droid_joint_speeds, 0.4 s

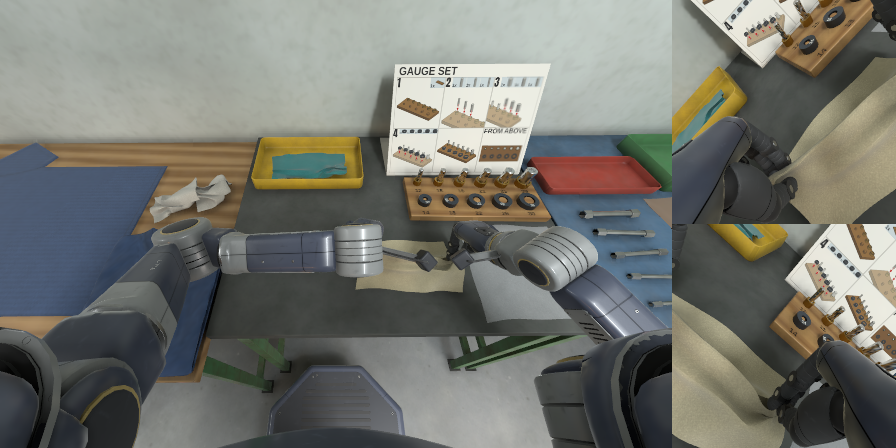R joints 96 60 -101 129 42 -68 30, 384 -266 65, 1 1 -100, 99 10 1, 0, tips 11 47 120, 22 48 125, 4 59 125, -13 47 122, -28 61 109. L joints 6 58 -84 107 24 -96 76, 389 -73 62, -1 0 -100, -97 24 1, 0, tips 17 -44 121, 21 -58 126, 5 -55 124, -13 -52 122, -28 -54 109. Torso joints 571. Base. Head 0 54. Camera 105 -1 582, 58 0 -81, 0 -100 0

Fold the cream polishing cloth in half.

[-0.26, 0.22, 0.45, 0.05, 0.39, -0.26, 0.05, 1.00, 0.000, 0.000, 0.000, 0.000, 0.000, 0.000, 0.000, 0.000, 0.000, 0.000, 0.000, 0.000, 0.000, 0.000, 0.000, -0.05, 0.19, 0.26, 0.06, 0.23, -0.21, -0.07, 1.00, 0.000, 0.000, 0.000, 0.000, 0.000, 0.000, 0.000, 0.000, 0.000, 0.000, 0.000, 0.000, 0.000, 0.000, 0.000, 0.002, 0.000, 0.000, 0.000, 0.00, 0.00]
